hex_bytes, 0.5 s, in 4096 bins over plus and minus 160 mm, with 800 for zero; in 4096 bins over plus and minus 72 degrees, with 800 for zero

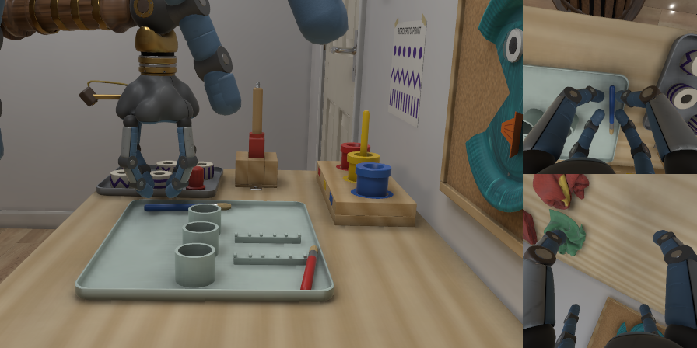R -71 26 297, 28 93 -24, 41 11 90, 195, tips 0 -110 179, 109 0 179, 0 109 179, -109 0 179. L -163 242 913, 0 100 0, -79 0 61, 36, tips 0 28 179, 27 0 179, 0 -28 179, -27 0 178. Base. Camera 296, 1 24 97, 100 -2 0

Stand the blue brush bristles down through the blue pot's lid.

80080080080080080000080080080080080080080080080080080080081B7F997A800800800D12800800800800800800800800800800800800800800800
